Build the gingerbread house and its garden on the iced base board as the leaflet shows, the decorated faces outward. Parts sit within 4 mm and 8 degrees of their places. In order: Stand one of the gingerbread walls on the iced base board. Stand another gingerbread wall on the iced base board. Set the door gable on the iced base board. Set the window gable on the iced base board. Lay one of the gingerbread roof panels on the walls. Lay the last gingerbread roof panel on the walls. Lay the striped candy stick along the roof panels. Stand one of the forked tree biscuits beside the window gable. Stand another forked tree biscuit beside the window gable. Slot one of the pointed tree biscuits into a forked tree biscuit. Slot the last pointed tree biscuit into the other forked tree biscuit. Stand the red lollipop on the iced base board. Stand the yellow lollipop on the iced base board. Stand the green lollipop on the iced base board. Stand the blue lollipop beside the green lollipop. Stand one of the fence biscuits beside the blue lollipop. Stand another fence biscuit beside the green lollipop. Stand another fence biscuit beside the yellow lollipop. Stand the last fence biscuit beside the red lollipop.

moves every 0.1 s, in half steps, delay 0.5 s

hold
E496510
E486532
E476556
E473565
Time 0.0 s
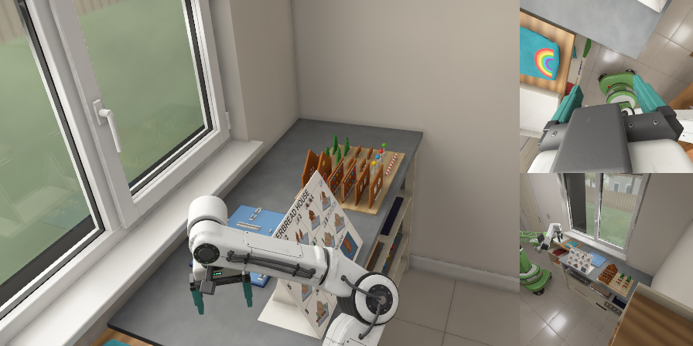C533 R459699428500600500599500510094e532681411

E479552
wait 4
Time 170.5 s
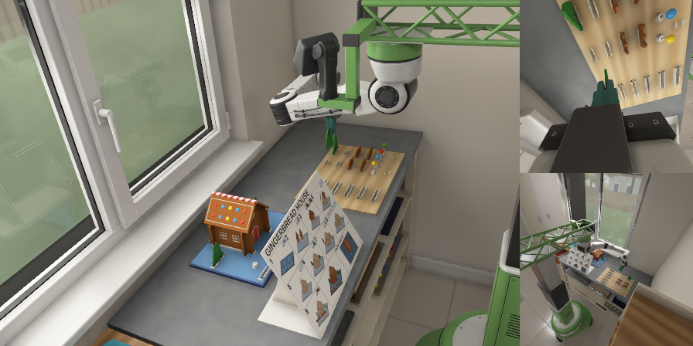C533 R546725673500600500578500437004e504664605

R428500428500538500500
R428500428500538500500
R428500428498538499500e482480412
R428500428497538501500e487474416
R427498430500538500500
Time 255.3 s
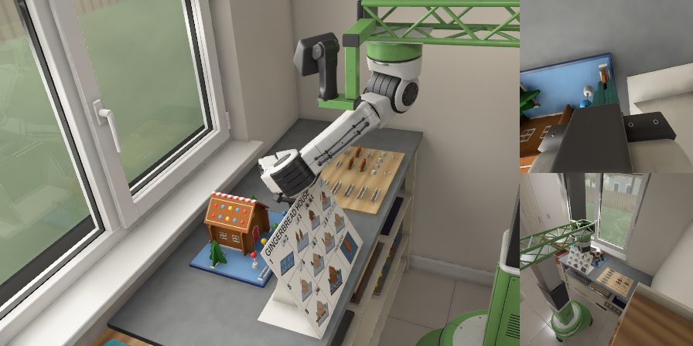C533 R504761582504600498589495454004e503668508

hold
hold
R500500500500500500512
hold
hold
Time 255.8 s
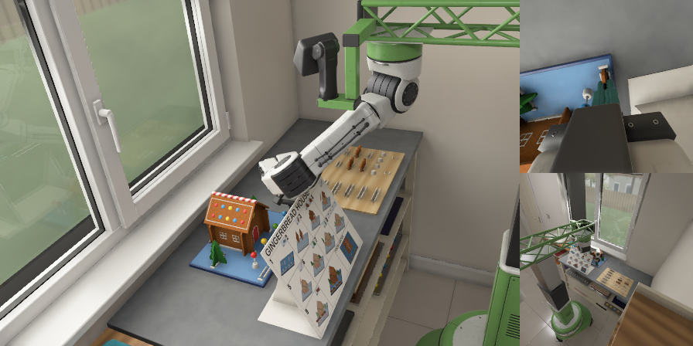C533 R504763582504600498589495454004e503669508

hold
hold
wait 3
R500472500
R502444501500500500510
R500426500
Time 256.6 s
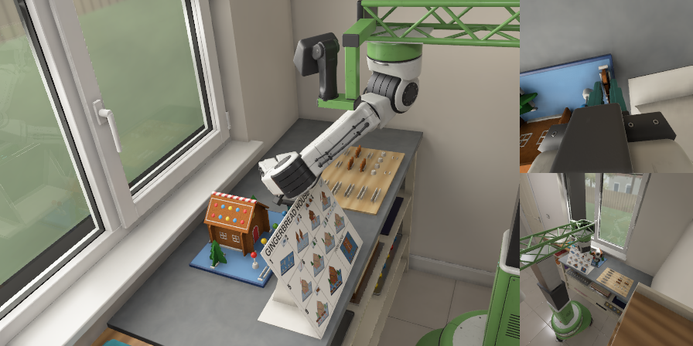C533 R504763582504600498589495454016e503669508

R503426504
R515448520
R528474542
R543492567
R552498585
R558500592499500502500
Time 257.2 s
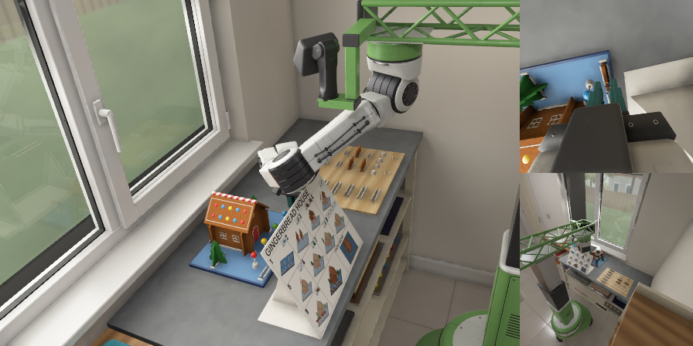C533 R504749582504600498589495454016e502662506

R560500593501500503500e474534605
R560500593e481532609
R560500593e489532610
R560500593
R558500592502500501500
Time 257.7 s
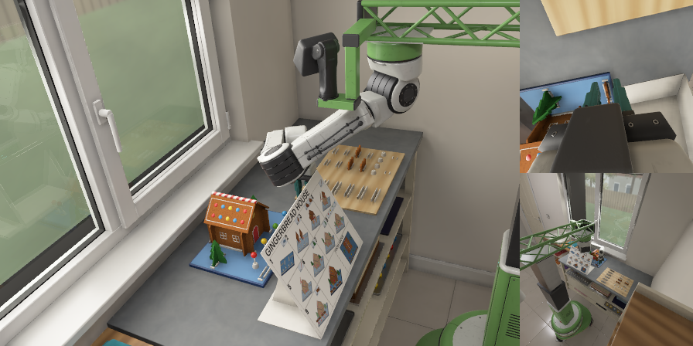C533 R514746598504600498589495454026e497666518

R558498592
R560498593
R560500593502500501500e523514613
R558500592
R558500592502500501500
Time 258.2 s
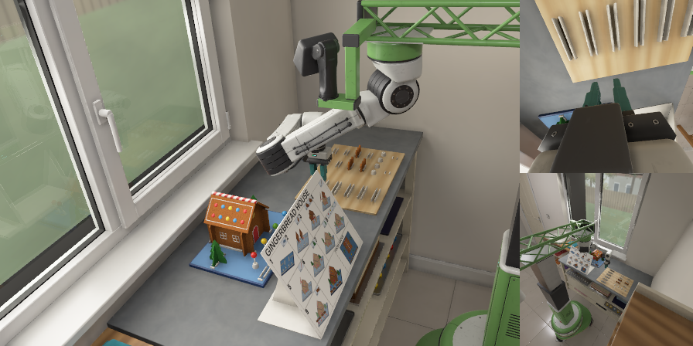C533 R530746623503600498589496454026e493675547

R560500593
R560498593501500503500
R558498592e550492599
R558500592504500502500e553488594
R557500594e560488588
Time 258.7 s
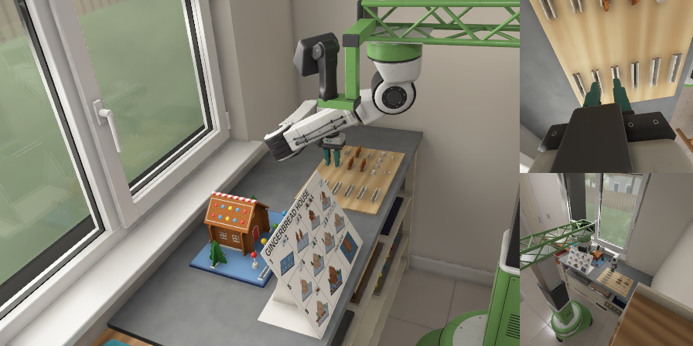C533 R546746647502600498589497454026e498680577

R557498594e568488586
R555498593502500501500e572484581
R553502588e575482576
R548506581
R534522558504500502500
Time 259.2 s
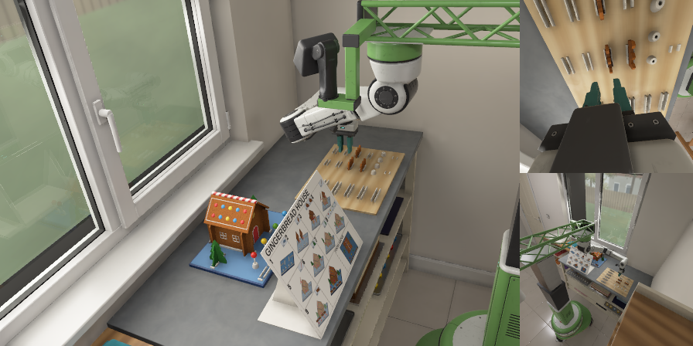C533 R562746672501600499589499455026e511680604

R519538535
R507540514
R500532504
R497516501
hold
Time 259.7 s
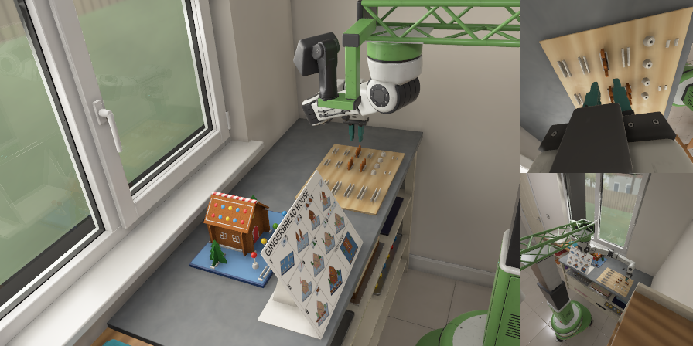C533 R577748696500600499589499455026e534676627

R500500500
hold
R500504500
R500520500
R500538500
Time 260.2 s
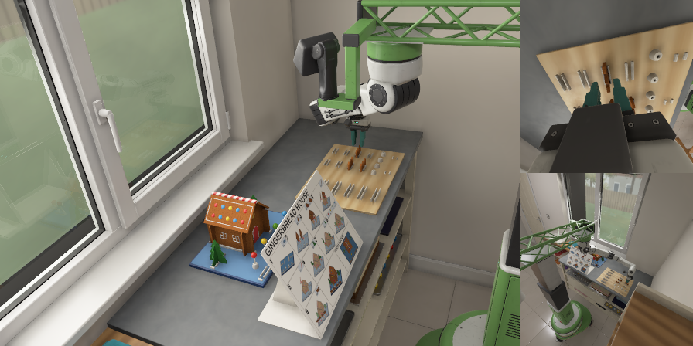C533 R578755698500600500589500455026e538678627

R500540500
R500532500
R500518500
hold
hold
R500498500500500500474
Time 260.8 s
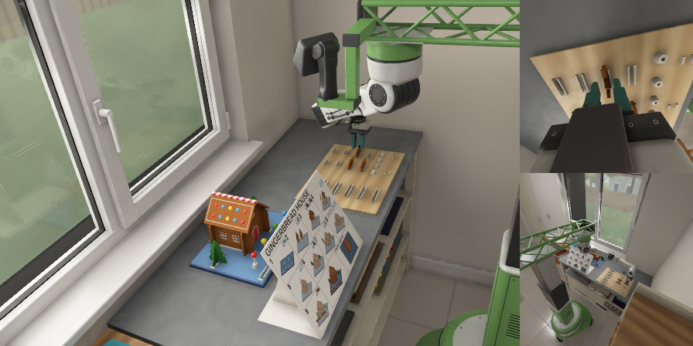C533 R578762698500600500589500455026e541681627

hold
hold
hold
hold
hold
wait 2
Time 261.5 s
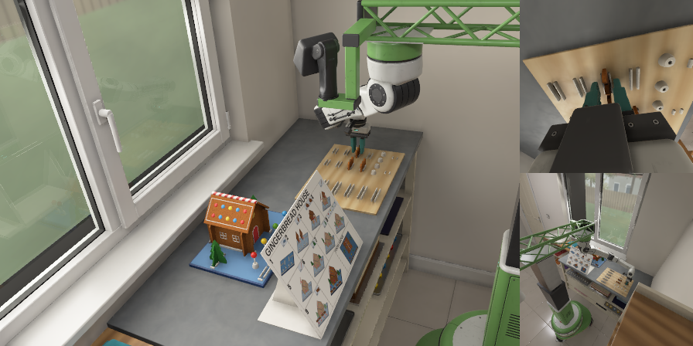C533 R578764698500600500589500454026e542682627

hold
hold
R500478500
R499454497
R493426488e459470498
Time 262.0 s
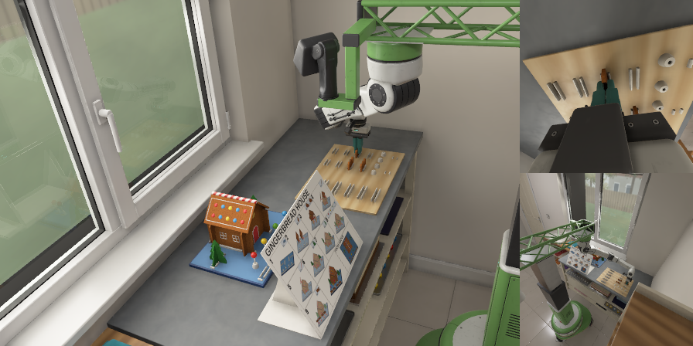C533 R578764698500600500589500454006e542682627

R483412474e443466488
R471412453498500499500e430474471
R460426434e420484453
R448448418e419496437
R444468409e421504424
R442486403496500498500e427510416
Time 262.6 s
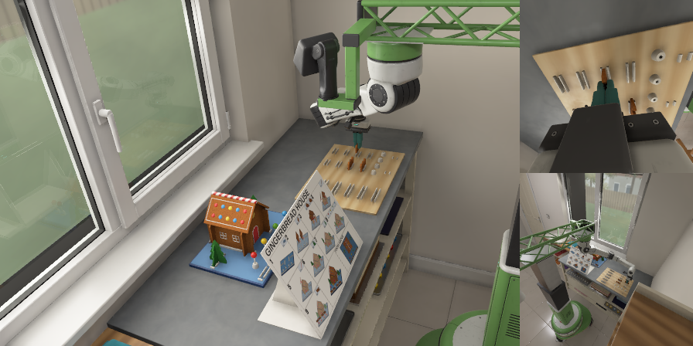C533 R578755697500600501589501455005e537679627

R441496401e434512411
R441500401e439510404
R440502403498500499500e445506401
R440502403e451504394
R441500401e457502391
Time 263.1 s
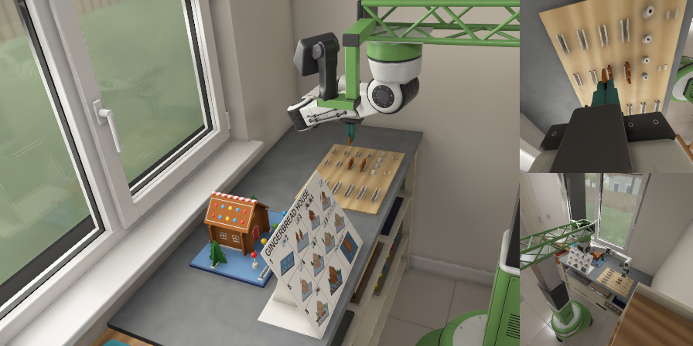C533 R565738677500600501589500454005e512676608

R441500401496500498500e462498389
R440500403e468492387
R440502403e473488381
R440500403498500499500e481484378
R440500403e489478379
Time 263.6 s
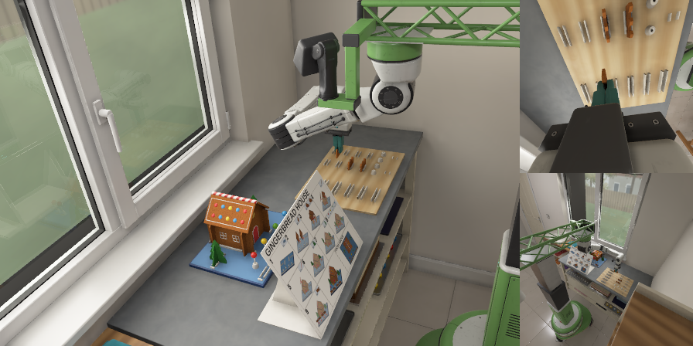C533 R550738654501600500589499455005e500678587

R440500403e496472378
R440500403499500497500
R442498403
R442500403
R441500405
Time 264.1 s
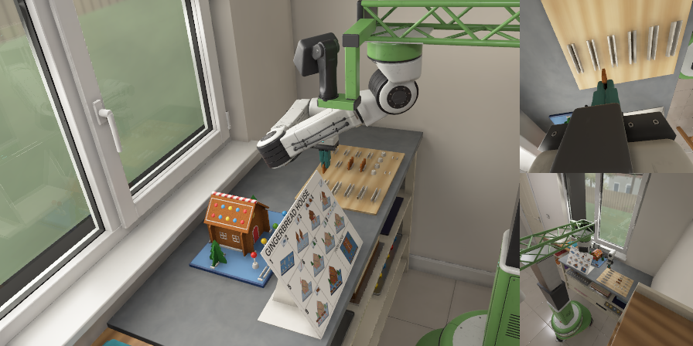C533 R533738625502600499589498455004e492674550

R439500404498500499500
R440500403
R442506403498500499500e542458412
R443514406
R449536416
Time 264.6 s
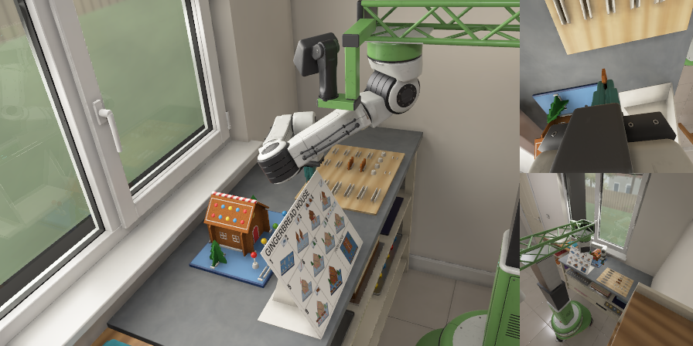C533 R517738599503600499589496455004e497666517

R456560430
R470576452
R484578473
R494562488
R499538497
